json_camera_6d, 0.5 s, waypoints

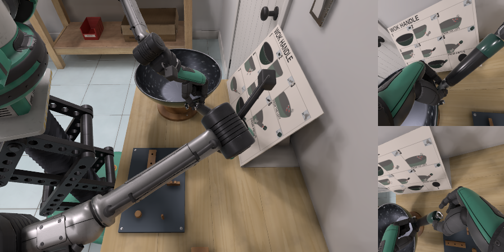R 81 -9 537, -31 -30 90, 74 52 43, 19, tips 15 23 124, 15 70 125, 7 44 74, -10 40 66, -21 39 60. L 24 -64 681, 10 76 65, -92 32 -23, 0, tips 17 -37 123, 16 -54 125, 7 -45 63, -10 -44 55, -22 -42 50. Base. Camera 646, -1 -62 -78
{"right": {"position": [0.081, -0.009, 0.537], "rotation": [0.594, -0.803, -0.059, 0.742, 0.517, 0.426], "gripper": 0.019, "thumb": [0.015, 0.023, 0.124], "index": [0.015, 0.070, 0.125], "middle": [0.007, 0.044, 0.074], "ring": [-0.010, 0.040, 0.066], "little": [-0.021, 0.039, 0.060]}, "left": {"position": [0.024, -0.064, 0.681], "rotation": [0.381, 0.570, -0.728, -0.919, 0.321, -0.230], "gripper": 0.000, "thumb": [0.017, -0.037, 0.123], "index": [0.016, -0.054, 0.125], "middle": [0.007, -0.045, 0.063], "ring": [-0.010, -0.044, 0.055], "little": [-0.022, -0.042, 0.050]}, "base": [0.000, 0.000, 0.000]}

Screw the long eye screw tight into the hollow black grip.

{"right": {"position": [0.082, -0.009, 0.537], "rotation": [-0.321, -0.866, -0.383, 0.902, -0.403, 0.155], "gripper": 0.019, "thumb": [0.015, 0.023, 0.124], "index": [0.015, 0.070, 0.125], "middle": [0.007, 0.044, 0.073], "ring": [-0.010, 0.040, 0.066], "little": [-0.021, 0.039, 0.059]}, "left": {"position": [0.024, -0.066, 0.682], "rotation": [0.382, 0.569, -0.728, -0.919, 0.318, -0.233], "gripper": 0.000, "thumb": [0.021, -0.069, 0.106], "index": [0.023, -0.023, 0.107], "middle": [0.006, -0.045, 0.063], "ring": [-0.010, -0.044, 0.055], "little": [-0.021, -0.042, 0.051]}, "base": [0.000, 0.000, 0.000]}
